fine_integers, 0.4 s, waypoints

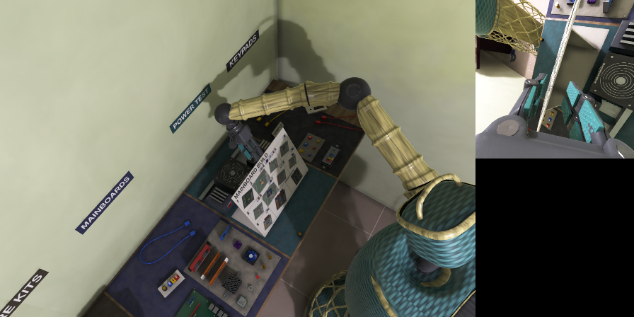R 769 11 300, -49 -14 -86, 83 25 -51, 40. Base. Camera 122 444 1513, 47 -26 -85, -63 -77 -11
76872,1147,29985,-16524,-22119,5994,3955,0,0,0

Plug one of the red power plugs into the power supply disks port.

73686,467,24877,-16422,-22181,6048,2619,-4,0,1
